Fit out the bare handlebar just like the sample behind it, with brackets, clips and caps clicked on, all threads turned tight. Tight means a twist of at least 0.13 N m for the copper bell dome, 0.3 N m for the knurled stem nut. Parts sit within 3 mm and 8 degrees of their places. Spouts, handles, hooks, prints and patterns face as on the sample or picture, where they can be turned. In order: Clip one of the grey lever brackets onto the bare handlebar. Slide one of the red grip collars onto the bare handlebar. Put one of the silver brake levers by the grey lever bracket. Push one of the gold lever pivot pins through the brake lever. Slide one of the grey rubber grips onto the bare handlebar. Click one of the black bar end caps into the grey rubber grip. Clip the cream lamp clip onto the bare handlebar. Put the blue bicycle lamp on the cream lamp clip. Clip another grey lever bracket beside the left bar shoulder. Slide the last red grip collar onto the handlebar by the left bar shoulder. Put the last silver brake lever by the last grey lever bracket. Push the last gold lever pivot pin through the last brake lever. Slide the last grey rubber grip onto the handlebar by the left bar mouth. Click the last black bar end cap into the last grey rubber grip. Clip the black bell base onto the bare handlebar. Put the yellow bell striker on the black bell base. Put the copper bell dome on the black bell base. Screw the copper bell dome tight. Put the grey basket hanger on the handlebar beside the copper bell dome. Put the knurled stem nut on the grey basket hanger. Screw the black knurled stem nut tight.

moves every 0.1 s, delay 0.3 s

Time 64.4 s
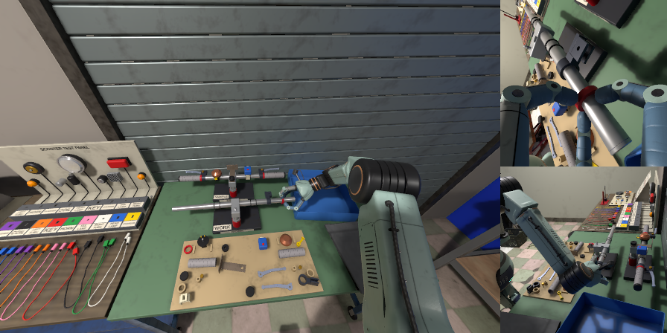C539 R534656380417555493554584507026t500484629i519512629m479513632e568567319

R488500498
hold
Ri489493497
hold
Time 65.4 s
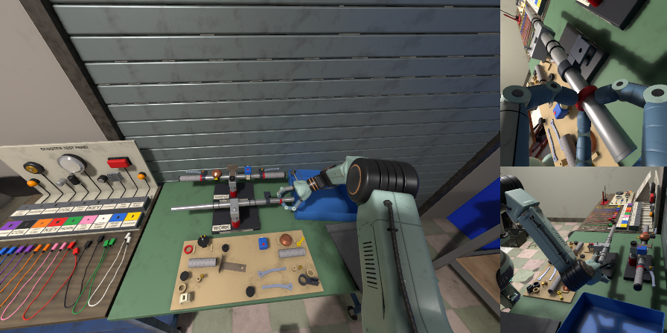C539 R532656380417555493554584507026t500484629i519512629m480513632e567567320

R481501498500499500500i501499501
R481501497
R480501496i501497506m503499500
R478502496i502494507
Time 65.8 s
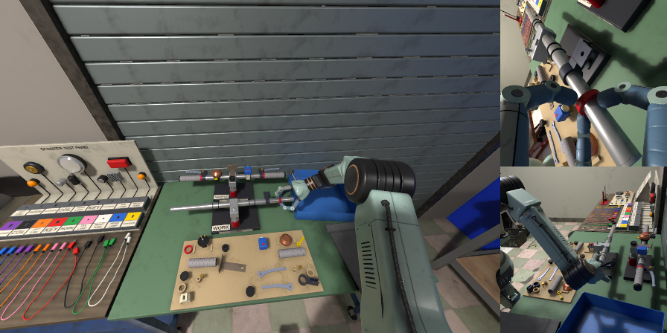C539 R530656381417554492554584507029t500483629i518516625m477514632e566567320

R480502496i502492509m504498499
R482502496i503491511m505498499
Ri503490511m505497498
Ri504489512m506497498
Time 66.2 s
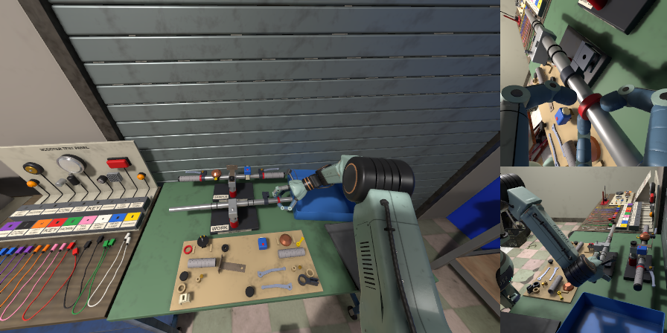C539 R527656381417555493555583507032t500483629i518519623m476515633e564566320

Ri505488512m507497498
Ri505488512
Rt500498500i508489512m506499497
R490502497i508491511
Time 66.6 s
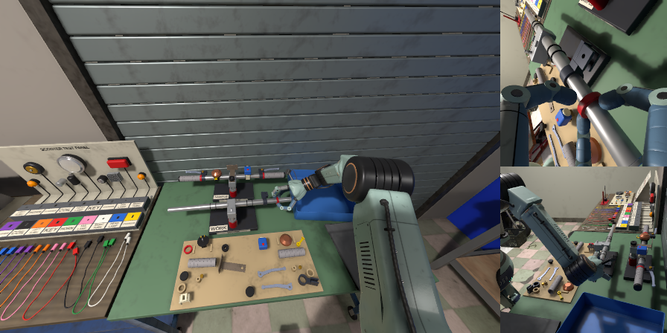C539 R526656381417555493555583507031t500483629i518518625m476514633e564565320

R496502498i509491511m506499496
R504502500i510491509
R512502502i510492507m503500498
R511502502t500499500i505497501m499500500
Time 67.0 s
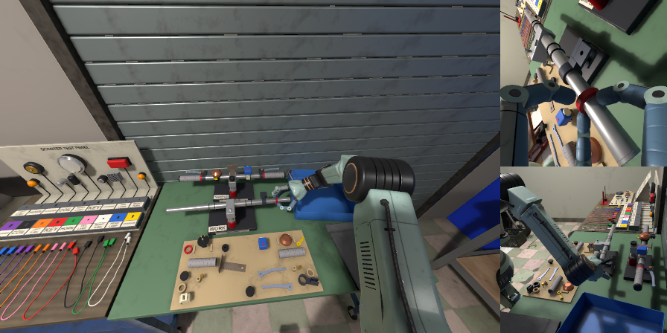C539 R527656380417555493555584507029t500481629i518514629m478513633e564565320

R508500501t500496501i495504495m497501502
Ri493505493
Rt500496502i495506495m497500502
R499500500t500501503i495502499m501498501
